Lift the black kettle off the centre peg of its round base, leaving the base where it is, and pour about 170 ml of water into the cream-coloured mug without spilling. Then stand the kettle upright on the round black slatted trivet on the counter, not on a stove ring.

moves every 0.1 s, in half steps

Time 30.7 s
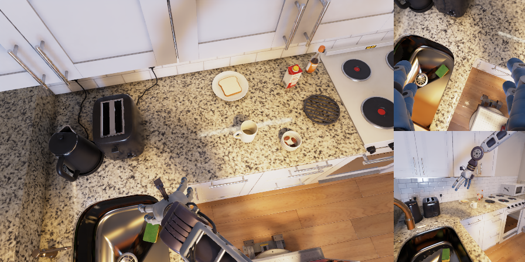C565 R471682284470587539584504554126t518426647i518574647m482574647r482426647e554587203

hold
B500498494
B500491480
B500483462
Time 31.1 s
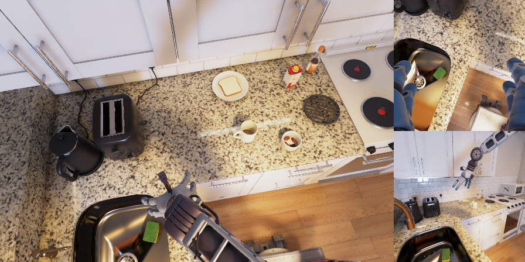C565 R474682292472587541586504551126t518426647i518574647m482574647r482426647e554587206

B501477448
B502475441
B502476443
B502481453
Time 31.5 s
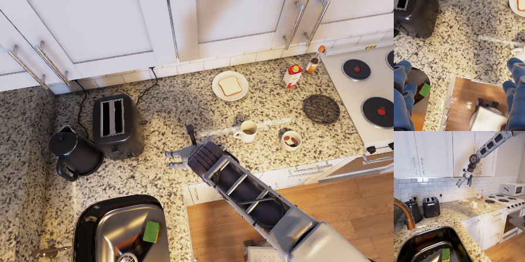C565 R492682324479587545593505536126t518426647i518574647m482574647r482426647e556587226

B502488470
B501495488
hold
hold
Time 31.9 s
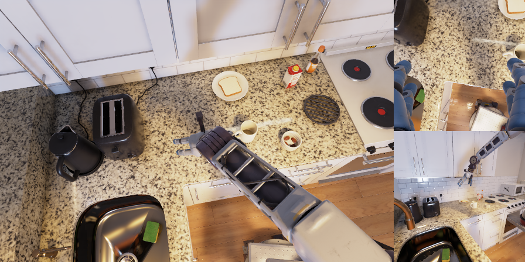C565 R496682331480587545595505532126t518426647i518574647m482574647r482426647e557587232

hold
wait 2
R498502499
R496510500e492510498
R495522502e485520495
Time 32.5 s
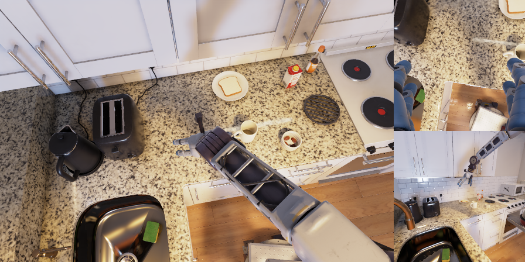C565 R496683330480587545595505532126t518426647i518574647m482574647r482426647e556588232

R493532501e479528492
R497536501e478532490
R497546501e477536493
R498554499e476538495
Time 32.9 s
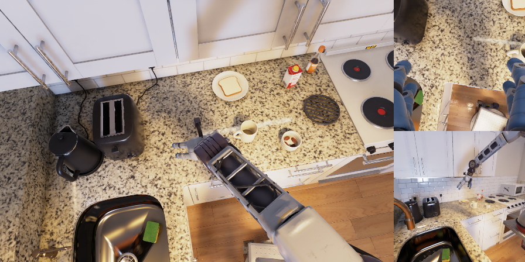C565 R494692331480587545594504532126t518426647i518574647m482574647r482426647e551595231

R501546498e479536492
R500540500e480536491
R502536501e483538490
R502540501e482538492
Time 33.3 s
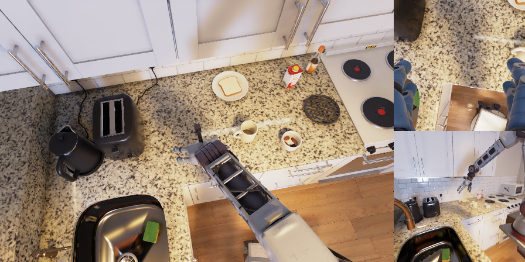C565 R494701331480587545595505532126t518426647i518574647m482574647r482426647e547603229

R502542501e482538492
R502540501e482538492
R501540498e484538492
R503538499e484538492
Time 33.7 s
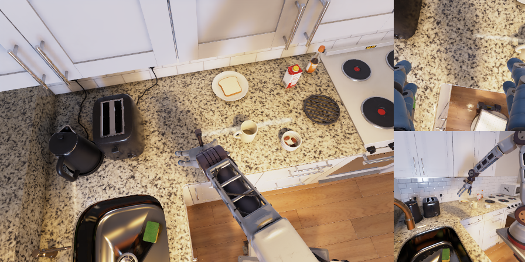C565 R494710331480587545595505532126t518426647i518574647m482574647r482426647e543611227

R502540501e484540492
R500544500e483542494
R502544501e485540495
R502538501e486538493
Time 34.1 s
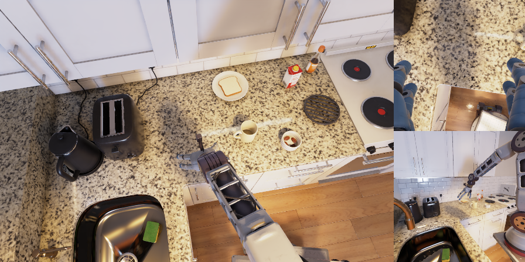C565 R495719331480587545595505532126t518426647i518574647m482574647r482426647e540620226

R502536501e488538492
R503540499e487540494
R503542499e487540494
R503542499e486540496
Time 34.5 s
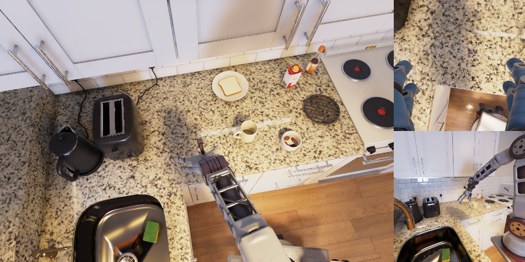C565 R495728331480587545595505532126t518426647i518574647m482574647r482426647e537628224

R502540501e489540495
R502538501e489540495
R503534499e490540493
R503526499e493536490
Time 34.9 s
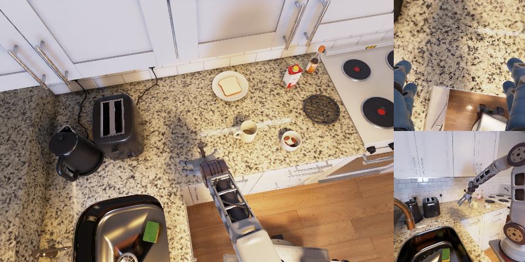C565 R496736331480587545595505532126t518426647i518574647m482574647r482426647e535637223

R502516501e496522494
hold
hold
hold
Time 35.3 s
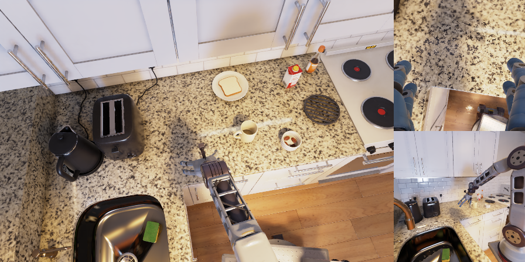C565 R496738331480587545595504532126t518426647i518574647m482574647r482426647e534640222

hold
hold
R486500498501496503500t500502500i500498500m500498500r500502500
R469498495506492507500t500506500i500494500m500494500r500506500
R444494492510484511500t500509500i500491500m500491500r500509500
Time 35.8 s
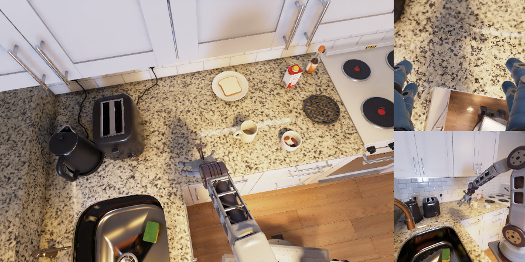C565 R492738330477586546593506535126t518429647i518571647m482571647r482429647e534640222

R423492490514476518500t500510500i500490500m500490500r500510500
R414492491515474520500t500509500i500490500m500490500r500510500
R417492492515476520500t500507500i500490500m500490500r500510500
R420492491515476520500t500506500i500489500m500489500r500511500
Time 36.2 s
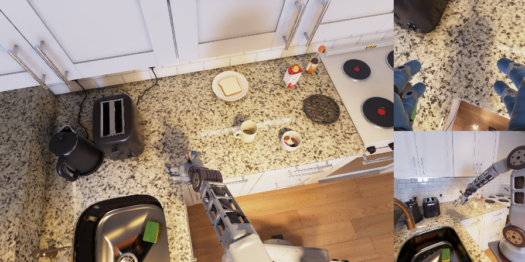C565 R475736328458576549585513552102t518441647i518558647m482558647r482442647e533640223

R422492492515474520500t500505500i500489500m500489500r500511500
R420492491513474519500t500506500i500489500m500489500r500511500
R417492492514474522500t500507500i500489500m500489500r500511500
R417490492516472523500t500508500i500489500m500489500r500511500
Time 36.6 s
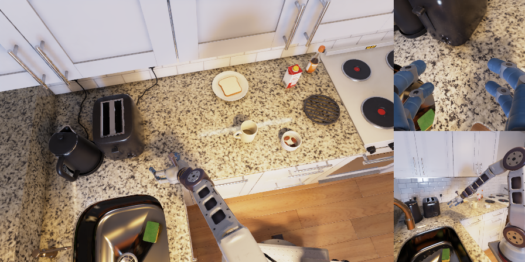C565 R457734326439564547571518568081t518448647i518545647m482545647r482455647e530641227

R419490493517472521500t500508500i500489500m500489500r500511500
R419490493517474521500t500509500i500488500m500488500r500512500
R419492493516474523500t500509500i500495500m500495500r500505500
R421494494516472523500t500509500i500495500m500495500r500505500
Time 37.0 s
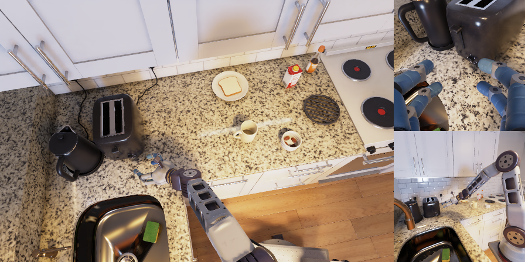C565 R439732325422548539553519583058t518459647i518533647m482533647r482467647e524643235

R419492493516472523500t500509500
R417492492515474520500t500505500
R417494492515474520500t500506500
R417494494516474523500t500503499i500494499m500494499r500506499
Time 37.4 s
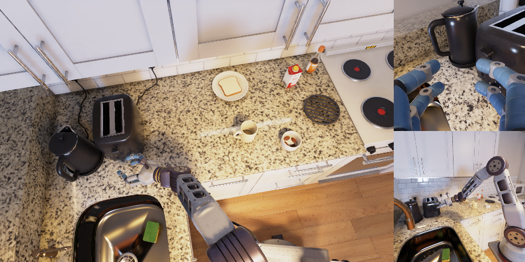C565 R420729323409531527533515593048t518467647i518531647m482531647r482469647e516648246

R415494493516474523500i500500499m500500499r500500499
R413492492515472520500t500501500i500500499m500500499r500500499
R413492492515472520500i500502500m500502500r500498500
R417494492513476519500
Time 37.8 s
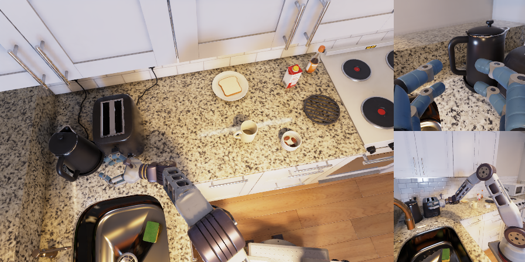C565 R403727321402517513514508599044t518470646i518530646m482530646r482470646e504656257

R426494494511478518500
R444494496509484513500
R465498499507490510500
R483498499
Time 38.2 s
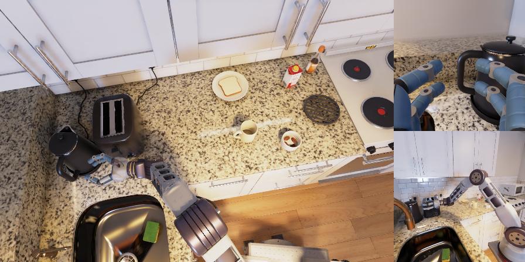C565 R388726320400504499499500600044t518470647i518530646m482530646r482470646e496663263

hold
hold
R500500500500500500500
hold
R494504499
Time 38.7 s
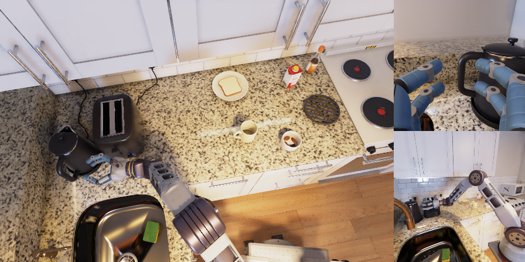C565 R388726320400503498498500600044t518470647i518530646m482530646r482470646e496664264

R486512498500502500500
R469528496500506500500
R453540498500508500500
R440546496500508500500
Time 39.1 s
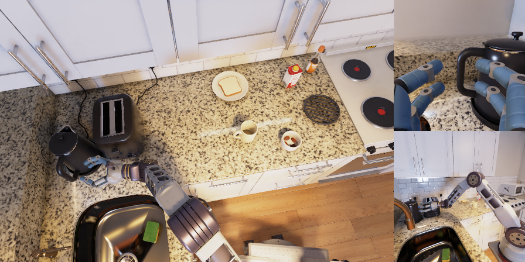C565 R381731319400503501501500600044t518470647i518530646m482530646r482470646e491667264

R437544497500508500500
R435540498500508500500
R432534499500508500500
R436526501500506500500
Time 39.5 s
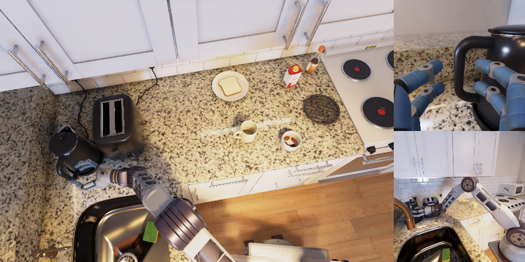C565 R367740319400504507507500600044t518470647i518530646m482530646r482470646e480675266

R442520502500504500500
R454512503
R463508503
R475504502
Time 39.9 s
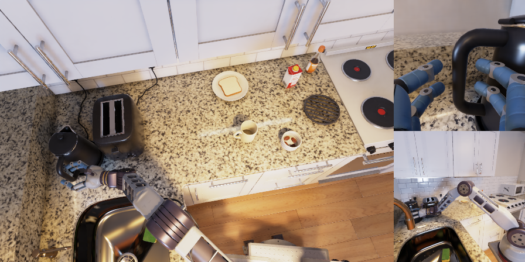C565 R356743320400504508508500600044t518470647i518530646m482530646r482470646e474681266

R483502499
R491500500
hold
hold
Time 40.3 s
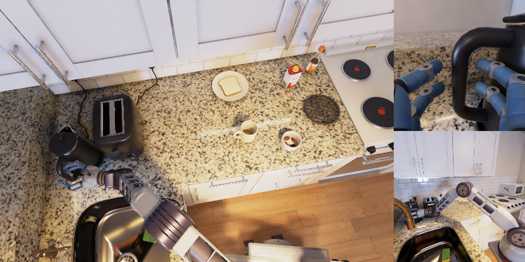C565 R354743320400504509509500600044t518470647i518530646m482530646r482470646e473683266

hold
Rt500503500i500498500m500498500r500502500
R501500498t500505500i500495500m500495500r500505500
Rt500505500
Rt500505500i500495500m500495500r500505500
Rt500505500i500496500m500496500r500504500
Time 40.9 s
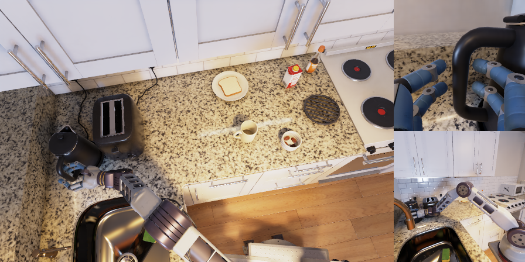C565 R354743320400504509509500600034t518476647i518525646m482525646r482475646e473683266

Rt500505500i500496500m500496500r500504500
Rt500505500i500496500m500496500r500504500
Rt500505500i500496500m500496500r500504500
Rt500505500i500496500m500496500r500504500
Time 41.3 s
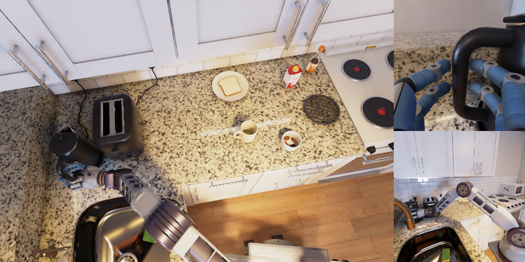C565 R354743320400504509509500600024t518482647i518522647m482521646r482479646e473683266

Rt500505500i500501500m500496500r500504500
Rt500505500i500501500m500496500r500504500
Rt500500499m500501500r500504500
Rr500502500
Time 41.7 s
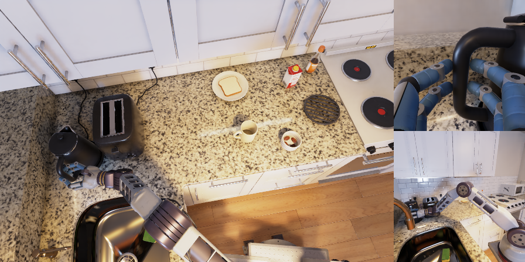C565 R354743320400504509509500600022t518485647i518522647m482520647r482483647e473683266

Rt500510496i500486496m500486495r500512496
Rt500521491i500472488m500471487r500526487
Rt500529485i500461479m500460478r500538477
Ri500462479m500462478
Rr500536478
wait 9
Rt500514494i500479492m500479492r500519492
Rt500501500i500499500m500499500r500501500
Rt500499500i500501500m500501500r500499500
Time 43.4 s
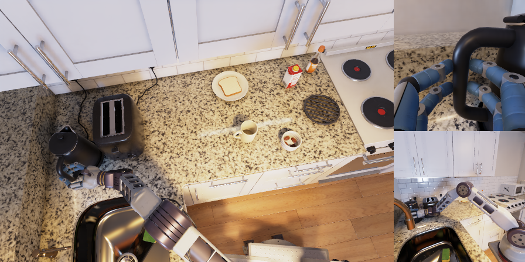C565 R354743320400504509509500600018t519486646i518520646m482518646r482484646e473683266

hold
Rt500500499i500500499m500500499r500500499
Rt500500499i500501500m500501500
Rt500497500i500504500m500503500r500497500
Rt500496500m500504500r500497500
Rt500497500i500502500m500502500
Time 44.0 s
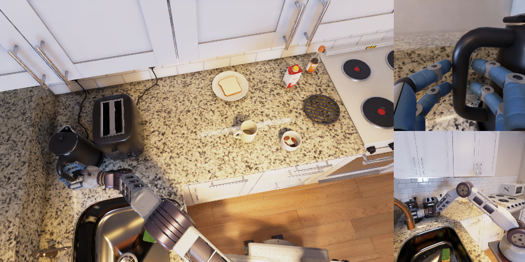C565 R354743320400504509509500600028t518482646i518525646m482522646r482480646e473683266

Rt500497500
Rt500498500i500498500m500499500r500499500
Rt500498500
Ri500497500
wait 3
R497500501t500501500i500499500m500499500r500501500
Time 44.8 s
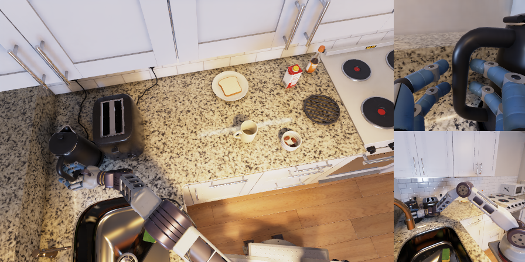C565 R354743320400504509509500600028t518479646i518522646m482522646r482479646e473683266

Rt500504500i500495500m500496500r500504500
R498500499
Rt500504500i500499500m500496500r500504500
Rt500504500i500501499m500496500r500499500
Rt500504500i500501499m500501500r500499500
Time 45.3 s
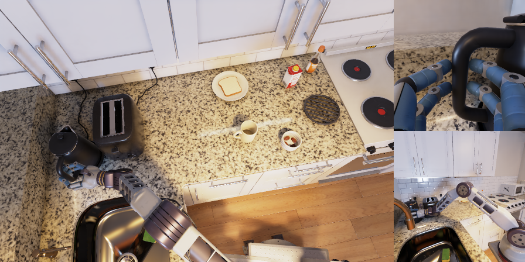C565 R353743320400504509509500600022t518484646i518522646m482519647r482481646e472683266

Rt500502500
Rt500509496i500484495m500485494r500515495
Rt500518491i500469487m500469486r500529487
Rt500525485i500460478m500460477r500537478
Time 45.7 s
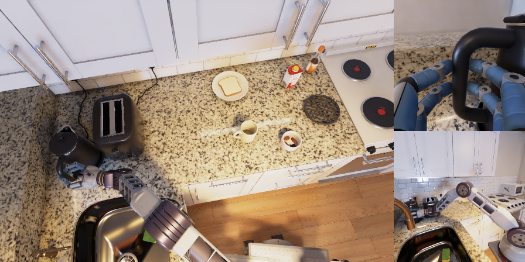C565 R353743320400504509509500600017t519486646i518519646m482517646r482484646e472683266

Rt500525486i500462479m500462478r500536479
hold
Ri500463480
Rt500524487
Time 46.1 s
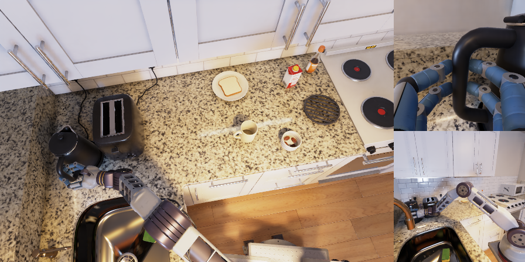C565 R353743320400504509509500600017t519486645i518519646m482517646r482484645e472683266

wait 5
R501494503497500501500
R501488507493500501500
R500474518487500500500
R501462527480500500500
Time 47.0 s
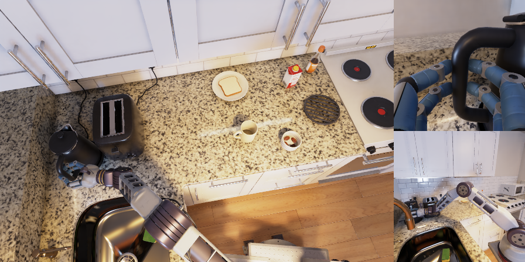C565 R353742321400504509509504600016t518486645i518518646m482517646r482484645e473683266

R502452534475500502500
R501452540471500500500
R501452545471500500500
R500454547471500502500
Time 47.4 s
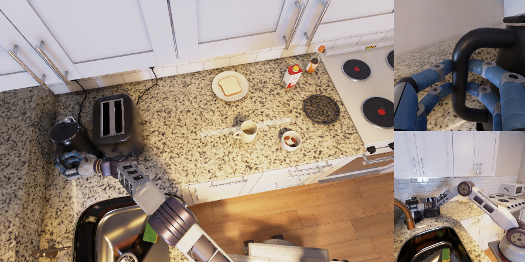C565 R353732330400506507509526596016t518486645i518519646m482517646r482484645e476682269

R500458547471500502500
R501460549471502500500
R500462551471500500500
R501466549473500501500
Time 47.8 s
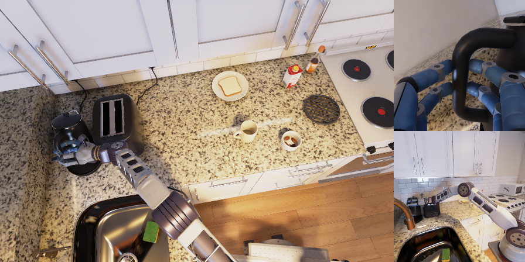C565 R353724341400507506509547588016t518486645i518519646m482517646r482484645e477685273

R502470543477500502500
R502470534481500502500
R501464521488500501500
R500456504493500501500
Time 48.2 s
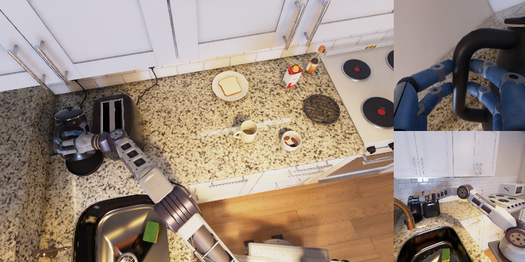C565 R354719349400508505509560580017t519488645i518520646m482517646r482484645e477690277

R502452492
R502454490502500501500
R503468493
R502486496
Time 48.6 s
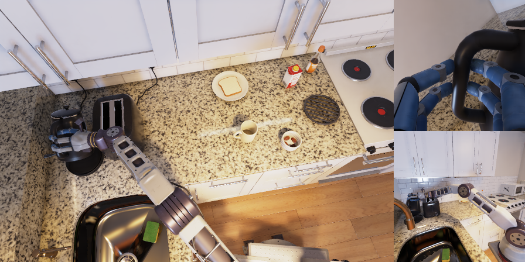C565 R354711347400508504509562578017t519489645i518521646m482517646r482484645e478686276

hold
R500492500505500503500
Rt499521489i500460479
R500494500506500501500
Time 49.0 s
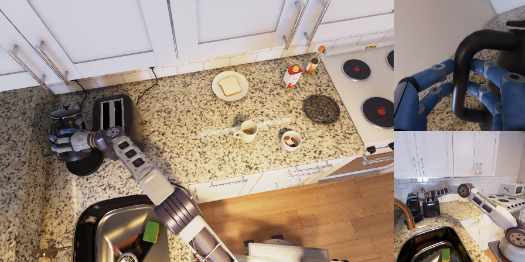C565 R354711347400508505508562578017t519489645i518521646m482517646r482484645e478686276

hold
R501492498
R503478488
R507462477
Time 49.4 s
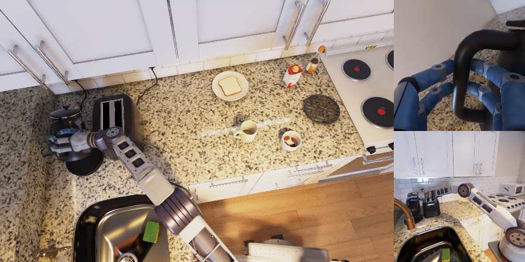C565 R354710346400508505509562578017t518489645i518521646m482517646r482484645e479685275

R507450466
R508454460504498500500
R509452451504496500500
R511446443504494502500
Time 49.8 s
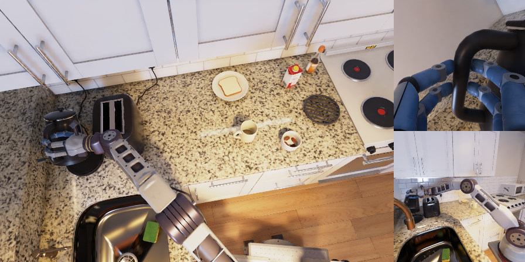C565 R355701338400508503508561579017t518489645i518521646m482517646r482484645e482676268

R515444434504494502500
R518444429504494500500
R524444425504494500500
R532450422504494500500
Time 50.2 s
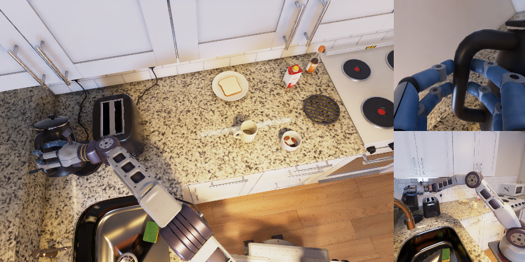C565 R359690322400508499504561579017t518489645i518521646m482517646r482484645e488665258

R543458423504494500500
R550468426504494502500
R565478437
R577486448
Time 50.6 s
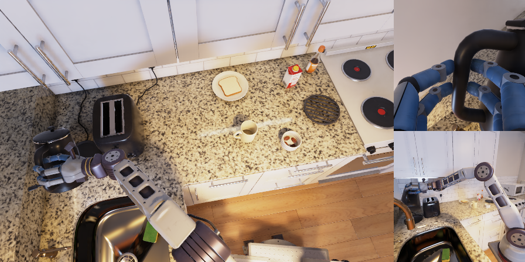C565 R370684306400507496501562579017t518489645i518521646m482517646r482484645e499653247

R588490464503502499500t500520489i500460478
R592494477503506499500
R596496488502508501500
R597496497502510501500
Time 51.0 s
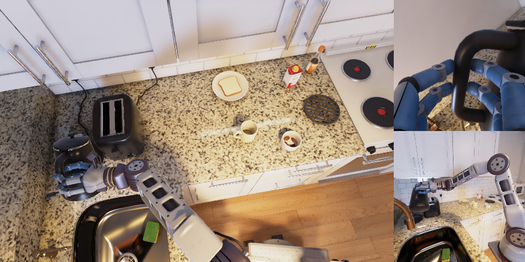C565 R390683300400507500504563578017t519489645i518521646m482517646r482484645e513645236

R597498506503512499500
R595498509503514499500
R595498514502516501500
R594500515504518502500
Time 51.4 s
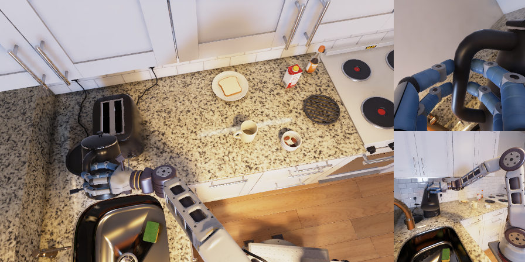C565 R408684302401508509512563576017t519489645i518521646m482517646r482484645e526641227

R594504520502518501500
R593504524502520501500
R589506526502522501500
R588508528502522501500
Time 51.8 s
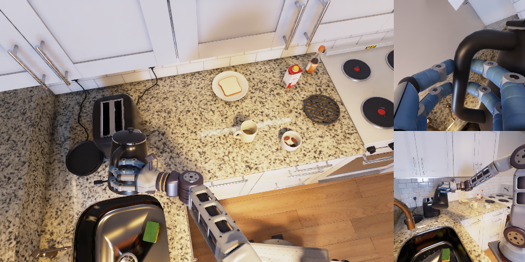C565 R431685307403507525524565573017t519489645i518521646m482517646r482484645e534639218

R589510531502524501500
R589512533502526501500
R585514535503528499500
R582516536502528501500i500459477
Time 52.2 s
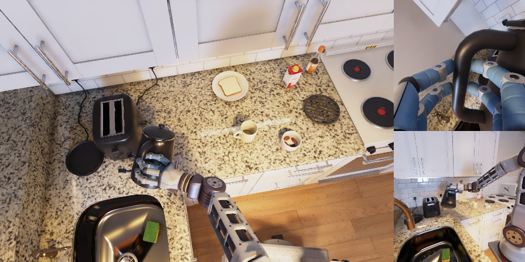C565 R450689314410507543536566566017t519489645i518521646m482517646r482484645e538639211

R582518538502530501500
R581520540502530501500
R580520542502530501500
R578522545500530500500
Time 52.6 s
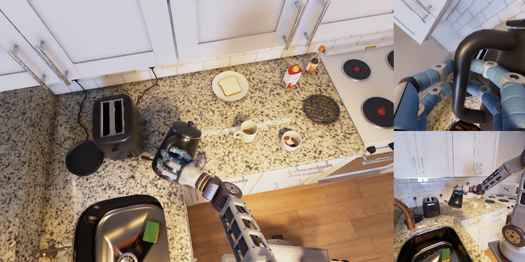C565 R468694323421507561549567556017t519489645i518521646m482517646r482484645e539639208

R575522546500530500500
R575524546502530501500
R575524546502528501500
R575524548499526502500
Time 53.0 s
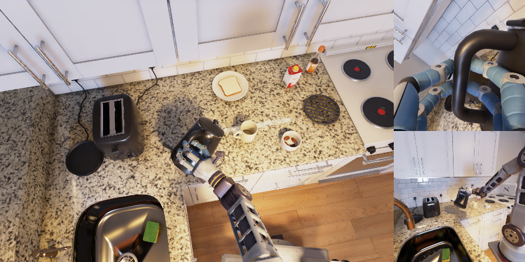C565 R485700333436507576558569543017t519489645i518521646m482517646r482484645e538639211

R576522551498524504500
R574522550498522504500
R571520546498518504500
R564516543498512504500
